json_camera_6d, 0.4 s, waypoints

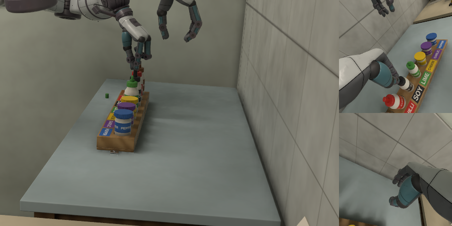R 22 -235 1519, -6 95 29, 98 11 -14, 46, tips 21 24 153, 34 91 154, 9 91 154. L -119 -169 1787, -4 96 27, -82 -19 54, 0, tips 21 -49 153, 25 -65 155, 8 -55 92. Base. Camera 554, 7 -95 -29
{"right": {"position": [0.022, -0.235, 1.519], "rotation": [0.170, -0.278, 0.946, 0.983, 0.109, -0.145], "gripper": 0.046, "thumb": [0.021, 0.024, 0.153], "index": [0.034, 0.091, 0.154], "middle": [0.009, 0.091, 0.154]}, "left": {"position": [-0.119, -0.169, 1.787], "rotation": [-0.572, 0.204, -0.794, -0.819, -0.188, 0.542], "gripper": 0.000, "thumb": [0.021, -0.049, 0.153], "index": [0.025, -0.065, 0.155], "middle": [0.008, -0.055, 0.092]}, "base": [0.000, 0.000, 0.000]}

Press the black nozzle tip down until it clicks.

{"right": {"position": [0.023, -0.234, 1.520], "rotation": [0.170, -0.277, 0.946, 0.983, 0.110, -0.144], "gripper": 0.046, "thumb": [0.021, 0.024, 0.153], "index": [0.034, 0.091, 0.154], "middle": [0.009, 0.091, 0.154]}, "left": {"position": [-0.120, -0.151, 1.793], "rotation": [-0.572, 0.203, -0.795, -0.819, -0.192, 0.540], "gripper": 0.000, "thumb": [0.022, -0.054, 0.151], "index": [0.026, -0.059, 0.153], "middle": [0.009, -0.055, 0.089]}, "base": [0.000, 0.000, 0.000]}
